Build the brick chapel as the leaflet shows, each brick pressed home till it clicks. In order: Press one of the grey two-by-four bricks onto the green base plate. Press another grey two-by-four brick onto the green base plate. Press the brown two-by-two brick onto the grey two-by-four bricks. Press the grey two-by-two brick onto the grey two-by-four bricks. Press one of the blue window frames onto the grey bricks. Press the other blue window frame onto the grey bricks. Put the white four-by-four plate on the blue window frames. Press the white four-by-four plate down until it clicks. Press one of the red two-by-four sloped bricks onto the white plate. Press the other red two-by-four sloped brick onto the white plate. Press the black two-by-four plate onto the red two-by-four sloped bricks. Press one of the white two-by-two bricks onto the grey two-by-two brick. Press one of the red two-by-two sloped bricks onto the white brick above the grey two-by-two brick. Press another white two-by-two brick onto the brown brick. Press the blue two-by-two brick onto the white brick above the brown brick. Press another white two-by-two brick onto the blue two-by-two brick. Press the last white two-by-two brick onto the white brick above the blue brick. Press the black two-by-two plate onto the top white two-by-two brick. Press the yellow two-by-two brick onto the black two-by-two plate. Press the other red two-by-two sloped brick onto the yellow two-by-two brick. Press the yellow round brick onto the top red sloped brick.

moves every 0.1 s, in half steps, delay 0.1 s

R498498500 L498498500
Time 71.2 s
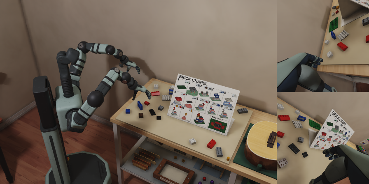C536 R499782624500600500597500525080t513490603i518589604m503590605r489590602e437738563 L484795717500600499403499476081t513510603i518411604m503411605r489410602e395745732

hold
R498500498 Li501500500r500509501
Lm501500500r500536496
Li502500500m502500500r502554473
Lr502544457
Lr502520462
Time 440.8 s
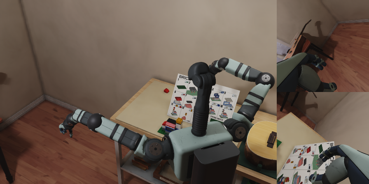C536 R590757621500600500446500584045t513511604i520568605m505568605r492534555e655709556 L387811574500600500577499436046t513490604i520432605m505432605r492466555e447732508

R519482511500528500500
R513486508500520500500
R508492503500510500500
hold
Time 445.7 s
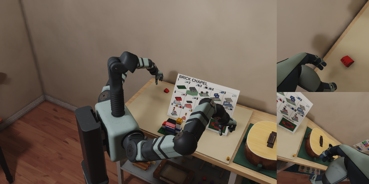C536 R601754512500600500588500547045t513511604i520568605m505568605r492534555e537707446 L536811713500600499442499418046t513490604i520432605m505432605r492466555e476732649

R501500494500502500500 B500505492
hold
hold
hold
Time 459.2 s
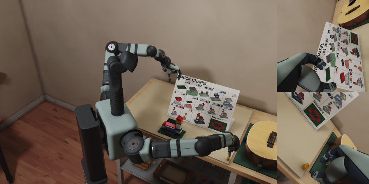C536 R625817537500600500555500584017t513518605i512560605m505537562r492534556e564738474 L552754636500600500404500472045t513489604i520432605m505432605r492466555e458699633

R494530511
R494538511
R495536507
R495532503
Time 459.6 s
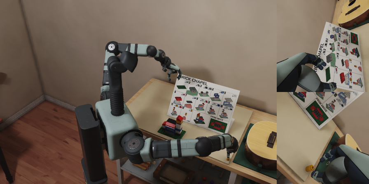C536 R624825539500600500555500584017t513518605i512560605m505537562r492534556e565743476 L552754636500600500404500472045t513489604i520432605m505432605r492466555e458699633

R496522499
R498514498
R498508500
hold
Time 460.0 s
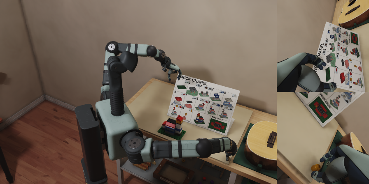C536 R624829539500600500555500584017t513518605i512560605m505537562r492534556e566745477 L552754636500600500404500472045t513489604i520432605m505432605r492466555e458699633

hold
hold
Rt500505500i500497500
Rt500506500i500495500
Rt500506500i500495500
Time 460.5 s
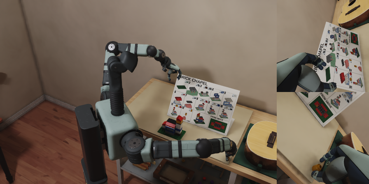C536 R624830540500600500555500584013t513522605i512558605m505537562r492534556e566745477 L552754636500600500404500472045t513489604i520432605m505432605r492466555e458699633

Rt500505500i500495500
Rt500504500i501495500
Rt500504500i501495500
Rt500505500i501495500
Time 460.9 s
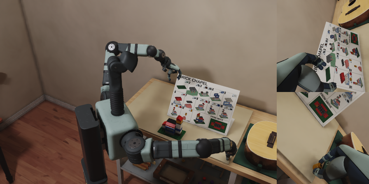C536 R624830540500600500555500584006t513526605i513553606m505537562r492534556e566745477 L552754636500600500404500472045t513489604i520432605m505432605r492466555e458699633

Rt500502499i500498499
Rt500507498i500493498m500500499r500500498
Rt501512496i502489496m500500497
Rt501513496i502488496r500500497
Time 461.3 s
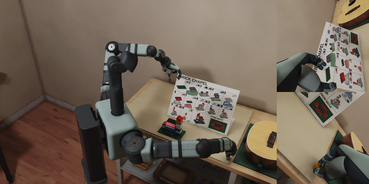C536 R624829540500600500555500584004t513528605i513551605m505537561r492534554e566745477 L552754636500600500404500472045t513489604i520432605m505432605r492466555e458699633

Rt501513496i502487496m500500497
Rm500500497r500500498
Rr500500498
Rm500500497r500500498
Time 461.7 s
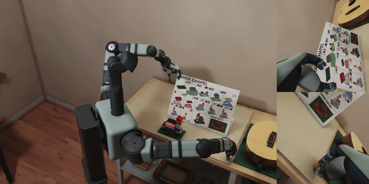C536 R624830540500600500555500584003t513528605i513551605m505537557r492534552e566745477 L552754636500600500404500472045t513489604i520432605m505432605r492466555e458699633

hold
R498490498m500500498r500500498
R498474500m500500498r500500498
R489458506
R473446518m500500498r500501498
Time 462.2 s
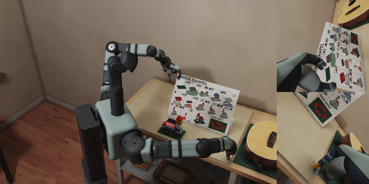C536 R624827540500600500555500584003t513528605i513551605m505537555r492534550e566743477 L552754636500600500404500472045t513489604i520432605m505432605r492466555e458699633

R456442534
R440450548500498500500
R431456558e494472511
R428458560m500501499r500501499e493472517
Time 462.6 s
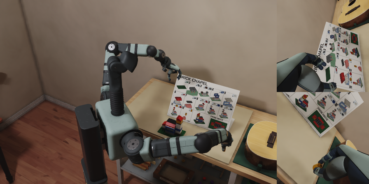C536 R613815548500600500554500584003t513528605i513551605m506537553r492535548e563733476 L552754636500600500404500472045t513489604i520432605m505432605r492466555e458699633

R427460558
R427460558
R428458560500498500500
R428458560
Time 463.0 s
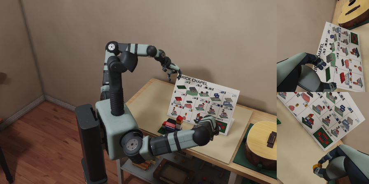C536 R597806562500600500554500584004t513528605i513551605m506538552r492536547e561725483 L552754636500600500404500472045t513489604i520432605m505432605r492466555e458699633

R429460558
R426458560
R429458558500498500500e483476546
R429458558 L498498498
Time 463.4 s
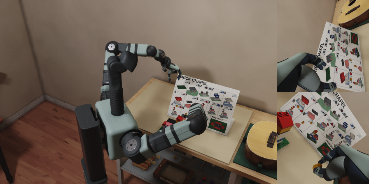C536 R581797575500600500553500585004t513528605i513551605m506538552r492536547e557718493 L552754636500600500404500472045t513489604i520432605m505432605r492466555e459699633

R429460556
R429460556
R431466556502498500500
R433478555
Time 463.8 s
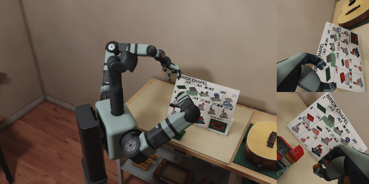C536 R568789586500600500553500585004t513528605i513551605m506538552r492536547e552713501 L552754636500600500404500472045t513489604i520432605m505432605r492466555e459699633

R450496539
R475514517
R494518501
hold
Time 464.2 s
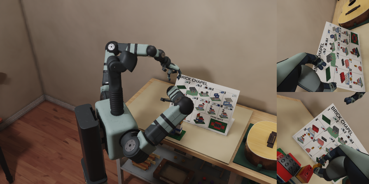C536 R557789596500600500552500585004t513528605i513551605m506538552r492536547e548712511 L552754636500600500404500472045t513489604i520432605m505432605r492466555e459699633

hold
hold
hold
R498502498
